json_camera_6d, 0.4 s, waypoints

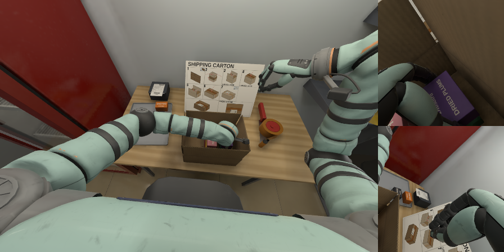R 223 -114 382, -20 39 90, -74 -66 12, 0, tips 10 35 104, 18 41 105, 3 42 105. L 188 73 637, 21 67 71, -12 74 -66, 70, tips 13 0 104, 18 -83 105, 4 -83 105. Base. Camera 645, 0 -55 -84
{"right": {"position": [0.223, -0.114, 0.382], "rotation": [-0.645, 0.640, -0.418, -0.739, -0.662, 0.125], "gripper": 0.000, "thumb": [0.010, 0.035, 0.104], "index": [0.018, 0.041, 0.105], "middle": [0.003, 0.042, 0.105]}, "left": {"position": [0.188, 0.073, 0.637], "rotation": [0.971, -0.057, -0.232, -0.115, 0.740, -0.663], "gripper": 0.070, "thumb": [0.013, 0.000, 0.104], "index": [0.018, -0.083, 0.105], "middle": [0.004, -0.083, 0.105]}, "base": [0.000, 0.000, 0.000]}

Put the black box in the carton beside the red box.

{"right": {"position": [0.223, -0.115, 0.382], "rotation": [-0.645, 0.641, -0.417, -0.739, -0.662, 0.126], "gripper": 0.000, "thumb": [0.010, 0.036, 0.103], "index": [0.018, 0.040, 0.104], "middle": [0.004, 0.041, 0.104]}, "left": {"position": [0.189, 0.073, 0.636], "rotation": [0.971, -0.058, -0.234, -0.115, 0.742, -0.660], "gripper": 0.081, "thumb": [0.013, 0.010, 0.103], "index": [0.018, -0.089, 0.104], "middle": [0.004, -0.090, 0.105]}, "base": [0.000, 0.000, 0.000]}
